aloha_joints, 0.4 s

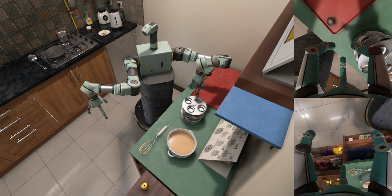R joints 98 -4 74 94 31 134 -52, 427 -484 188, 0 0 -100, 0 100 0, 142, tips 0 -82 147, 71 41 147, -71 41 147. L joints 89 59 -62 132 -128 143 50, 346 276 166, 0 1 -100, 86 51 0, 47, tips 0 32 147, 27 -16 146, -27 -16 147. Torso joints 244. Base. Camera 1110 -201 1069, -63 6 -77, 17 98 -6
[1.553, 1.033, -1.084, 2.300, -2.240, 2.500, 0.871, 0.33, 0.000, 0.032, 0.147, 0.027, -0.016, 0.146, -0.027, -0.016, 0.147, 1.707, -0.075, 1.295, 1.641, 0.545, 2.339, -0.902, 1.00, 0.000, -0.082, 0.147, 0.071, 0.041, 0.147, -0.071, 0.041, 0.147, 0.244, 0.000, 0.000, 0.000]

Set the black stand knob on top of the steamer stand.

[1.553, 1.036, -1.084, 2.299, -2.239, 2.499, 0.868, 0.33, 0.000, 0.032, 0.147, 0.027, -0.016, 0.147, -0.028, -0.016, 0.147, 1.707, -0.077, 1.294, 1.643, 0.544, 2.339, -0.902, 1.00, 0.000, -0.082, 0.147, 0.071, 0.041, 0.147, -0.071, 0.041, 0.147, 0.244, 0.000, 0.000, 0.032]
